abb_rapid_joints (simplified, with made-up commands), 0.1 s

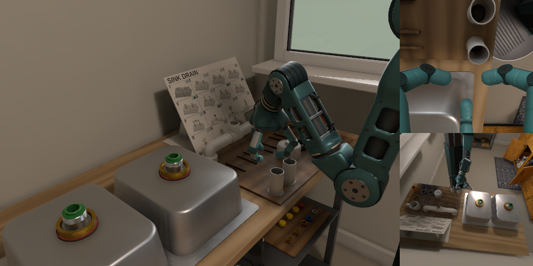R joints 38 2 143 -22 -108 -160, 284 -206 129, 1 0 -100, -32 95 0, 46, tips 0 -31 136, 27 16 137, -27 16 137. Torso joints 612. Base. Camera 431 532 553, 3 -90 -43, -100 -2 -4
MoveAbsJ [37.7,1.9,142.5,-21.8,-108.0,-159.9], v10, fine, tool0;
g_MoveTo 45.6;
Set_thumb [0.0,-31.1,136.4];
Set_index [27.0,15.6,137.0];
Set_middle [-26.9,15.5,137.0];
Set_torso [612.4];
Set_base [0.0,0.0,0.0];

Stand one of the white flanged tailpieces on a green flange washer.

MoveAbsJ [42.7,-3.5,142.2,-19.4,-102.2,-160.2], v300, fine, tool0;
g_MoveTo 45.8;
Set_thumb [0.0,-31.2,136.5];
Set_index [27.3,15.2,136.9];
Set_middle [-26.8,15.9,136.9];
Set_base [0.1,0.0,0.0];
